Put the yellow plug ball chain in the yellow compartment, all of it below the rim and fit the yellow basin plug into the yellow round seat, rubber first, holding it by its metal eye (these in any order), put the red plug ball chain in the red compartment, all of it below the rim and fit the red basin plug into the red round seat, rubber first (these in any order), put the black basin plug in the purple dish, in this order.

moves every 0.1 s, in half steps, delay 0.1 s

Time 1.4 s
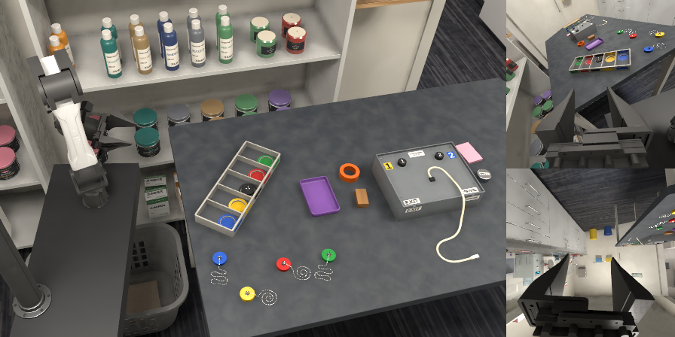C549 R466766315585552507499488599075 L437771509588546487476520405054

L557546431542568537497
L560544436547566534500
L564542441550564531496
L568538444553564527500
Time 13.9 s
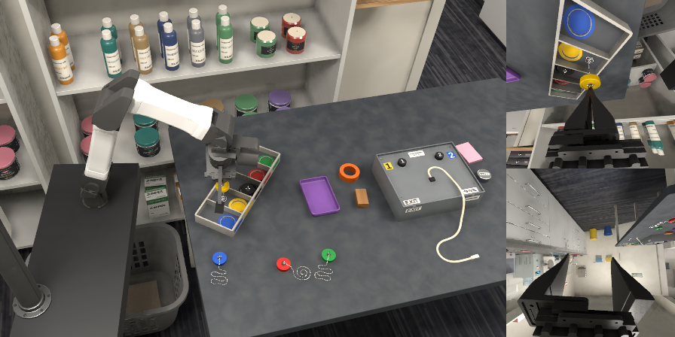C549 R466766315585552507499488599075 L490788486491586550400493493000

L540570499499490498500
L544556490499494498500
L544542485498498499500
L538532484499498502500
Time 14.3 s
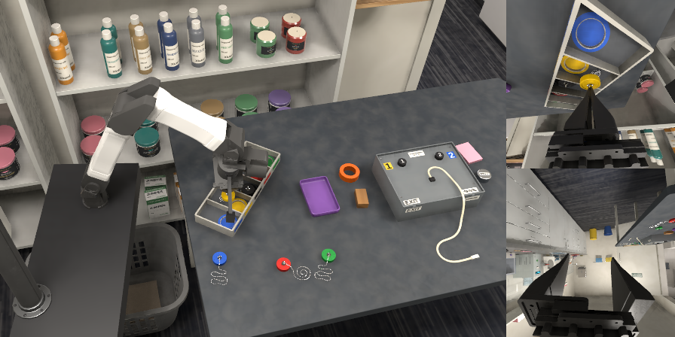C549 R466766315585552507499488599075 L496799486487586549401492488000

L529522485
L520516487
L510508493
hold
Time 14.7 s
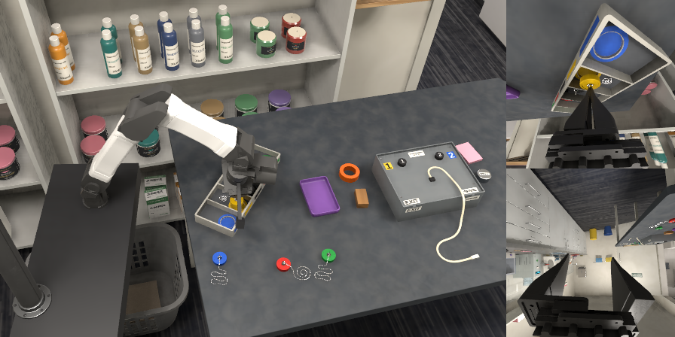C549 R466766315585552507499488599075 L500802484487586549401492488000

hold
hold
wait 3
L501504496
L504508495500498500500
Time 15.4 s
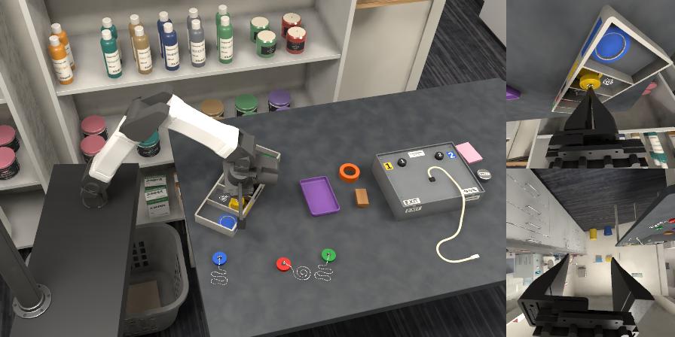C549 R466766315585552507499488599075 L500802484486586549401491488000

L506514493501498498500
L508520494
L507522496499498496500
L507524498
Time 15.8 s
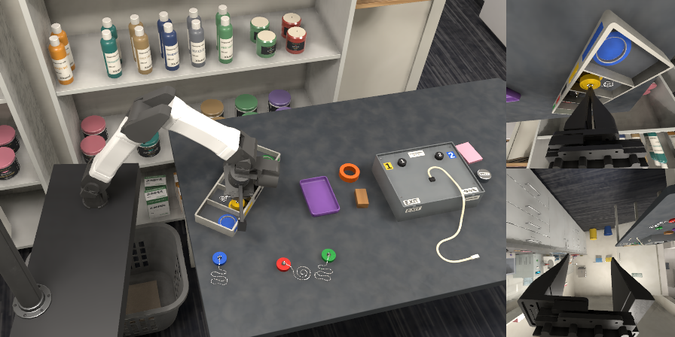C549 R466766315585552507499488599075 L501804483486586550401491488000

L504522499
L505520497
L502518499500500500500
hold
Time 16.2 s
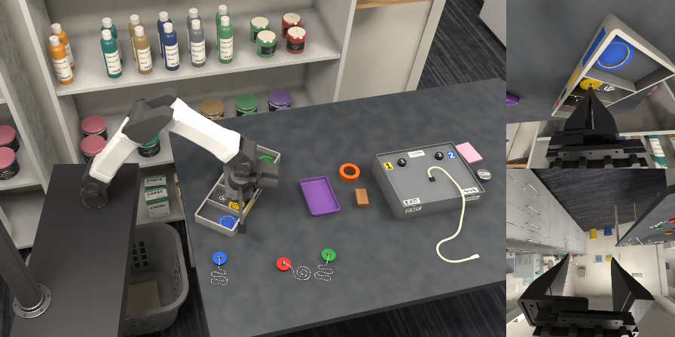C549 R466766315585552507499488599075 L501806483487586550401492488000

hold
hold
L501508498
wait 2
L501508498498498499519
hold
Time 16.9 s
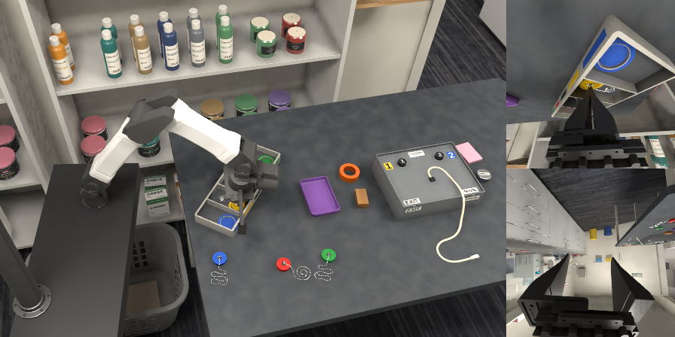C549 R466766315585552507499488599075 L501807483487586550401492488009

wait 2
L495496496499500502500
L484480498500500506500
L480460498
L483440495501498504500
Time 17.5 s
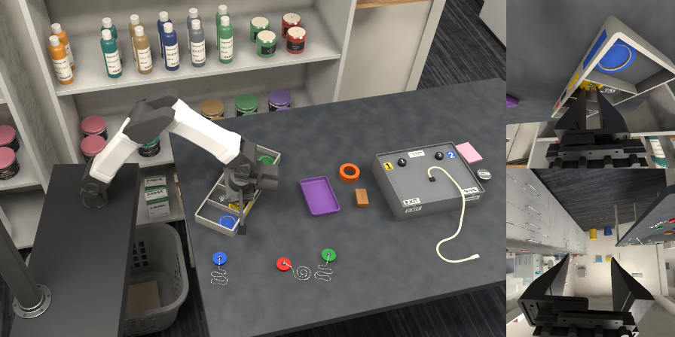C549 R466766315585552507499488599075 L500806483486586550401491488019

L490432491500498500500
L495440488
L493456488498498499500
L492472492
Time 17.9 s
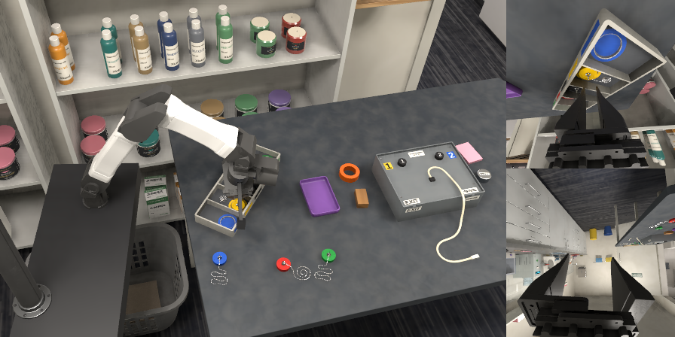C549 R466766315585552507499488599075 L500798482487586550401492488019

hold
hold
hold
L512496495499512498500
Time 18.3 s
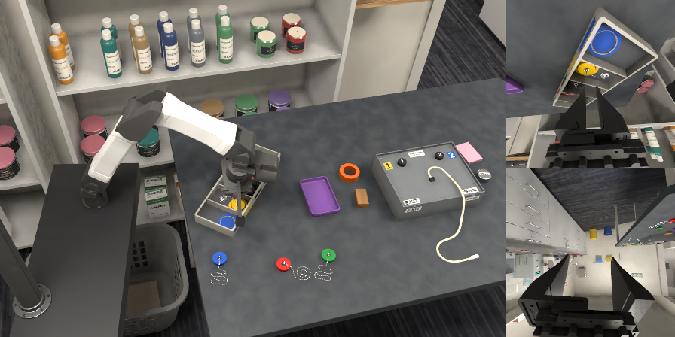C549 R466766315585552507499488599075 L499796482486586550401491488019

L523498494499528498500
L534498483499546498500
L543500473499562498500
L547500459497576497500
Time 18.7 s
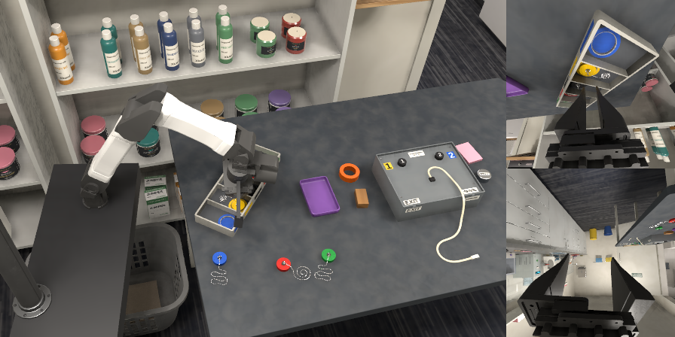C549 R466766315585552507499488599075 L501796480492586550400491498019

L552498448495586496500
L554496442493594496500
L557494437493598496500
L558496435492600498500
